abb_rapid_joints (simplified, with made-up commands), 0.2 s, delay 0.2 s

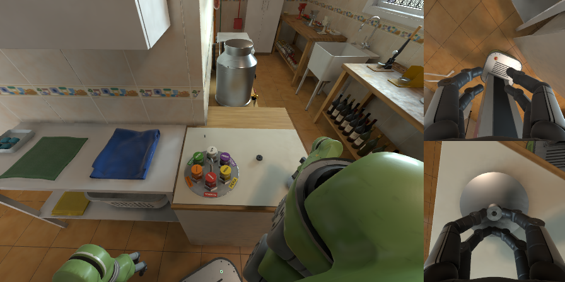R joints 67 -13 71 43 135 126 -18, 252 -595 38, 0 0 -100, 6 100 0, 20, tips 18 -18 146, 18 18 146, -18 0 143, -18 -10 144. L joints -3 -63 56 120 120 148 -126, 243 186 76, 0 0 -100, 36 -93 0, 40, tips 18 28 147, 18 -28 146, -18 -28 146, -18 28 147. Torso joints 773. Base. Camera 102 -39 749, 61 -30 -74, -45 -89 0
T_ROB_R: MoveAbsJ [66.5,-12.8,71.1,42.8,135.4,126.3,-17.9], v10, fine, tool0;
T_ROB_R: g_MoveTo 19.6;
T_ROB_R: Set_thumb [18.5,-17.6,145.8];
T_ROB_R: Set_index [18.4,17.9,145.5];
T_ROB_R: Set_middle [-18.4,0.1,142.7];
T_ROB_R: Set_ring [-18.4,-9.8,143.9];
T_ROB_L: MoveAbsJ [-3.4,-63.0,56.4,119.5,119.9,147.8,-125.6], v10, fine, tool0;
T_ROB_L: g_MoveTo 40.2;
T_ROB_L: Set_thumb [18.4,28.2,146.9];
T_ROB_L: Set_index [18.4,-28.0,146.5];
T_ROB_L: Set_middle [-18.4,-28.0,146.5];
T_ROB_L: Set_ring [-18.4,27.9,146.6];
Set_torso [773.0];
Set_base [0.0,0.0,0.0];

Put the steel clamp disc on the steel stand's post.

T_ROB_R: MoveAbsJ [53.6,-25.8,82.0,50.3,129.4,135.1,-17.6], v400, fine, tool0;
T_ROB_R: g_MoveTo 4.6;
T_ROB_R: Set_thumb [18.4,3.2,135.8];
T_ROB_R: Set_index [18.4,-12.7,130.6];
T_ROB_R: Set_middle [-18.4,-22.8,127.9];
T_ROB_R: Set_ring [-18.4,14.8,129.9];
T_ROB_L: MoveAbsJ [-3.5,-63.0,56.3,119.6,119.9,147.8,-125.5], v10, fine, tool0;
T_ROB_L: g_MoveTo 39.7;
T_ROB_L: Set_index [18.4,-27.6,146.7];
T_ROB_L: Set_middle [-18.4,-27.6,146.7];
T_ROB_L: Set_ring [-18.4,28.2,146.7];
Set_base [0.1,0.1,0.0];
